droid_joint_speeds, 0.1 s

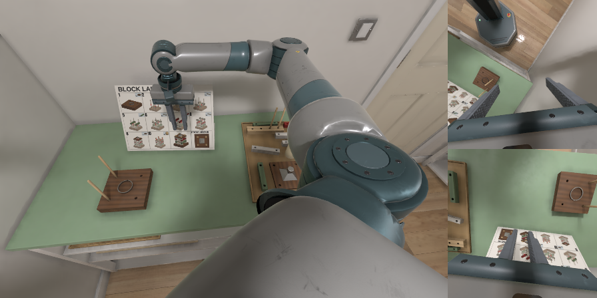R joints 81 53 -81 107 84 -92 99, 587 -312 996, 3 1 -100, 71 70 2, 28. L joints 101 47 -71 102 -76 115 -121, 562 290 1241, 0 0 -100, 0 100 0, 128. Torso joints 767. Base. Head -46 50. Camera 110 -55 1487, 44 -46 -77, -72 -70 0

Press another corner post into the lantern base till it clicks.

[-0.01, 0.52, 0.00, 0.11, 0.07, 0.08, -0.39, 0.78, 0.01, -0.01, 0.00, -0.02, 0.01, 0.01, -0.01, 0.00, -0.010, 0.000, 0.000, 0.00, 0.00, 0.00]
